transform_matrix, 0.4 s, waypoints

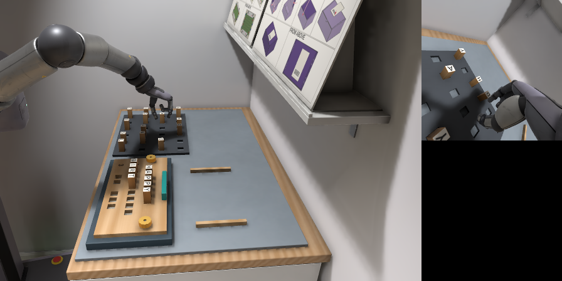R 540 -23 94, -1 0 -100, 100 4 -1, 17, tips 12 19 104, 13 60 106, 5 36 62, -9 33 55. Base. Camera 389 -1061 552, 26 84 -47, 96 -28 3
matrix: -0.043 0.999 -0.006 0.540 0.999 0.043 -0.004 -0.023 -0.003 -0.007 -1.000 0.094; gripper: 0.017; thumb: 0.012 0.019 0.104; index: 0.013 0.060 0.106; middle: 0.005 0.036 0.062; ring: -0.009 0.033 0.055
base: 0.000 0.000 0.000

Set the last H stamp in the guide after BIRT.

matrix: 0.171 0.985 -0.004 0.606 0.985 -0.171 0.004 0.026 0.003 -0.005 -1.000 0.092; thumb: 0.012 0.019 0.105; index: 0.013 0.060 0.105; middle: 0.006 0.037 0.062
